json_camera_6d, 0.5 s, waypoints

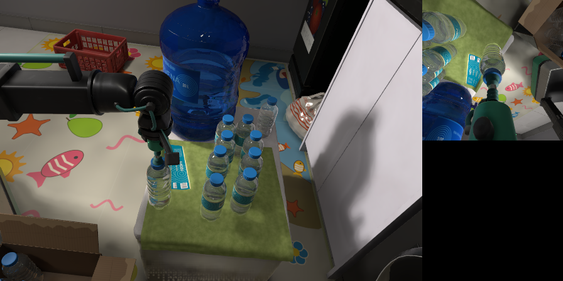R -124 49 638, -10 70 70, -75 41 -51, 0. Camera 1119, 10 -70 -70
{"arm": {"position": [-0.124, 0.049, 0.638], "rotation": [0.650, 0.582, -0.489, -0.754, 0.409, -0.515], "gripper": 0.000}}

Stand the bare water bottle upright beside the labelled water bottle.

{"arm": {"position": [-0.005, 0.125, 0.577], "rotation": [0.650, 0.581, -0.490, -0.754, 0.410, -0.514], "gripper": 0.000}}
